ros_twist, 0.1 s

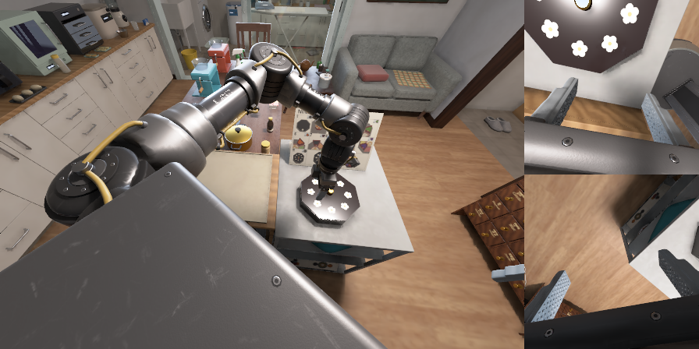R 454 -344 364, 0 0 -100, 0 100 0, 110. L 510 121 208, 0 0 -100, -82 -57 0, 80. Base. Head 41 54. Camera 105 48 768, 44 39 -81, 66 -75 0

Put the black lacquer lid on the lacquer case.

finished: true
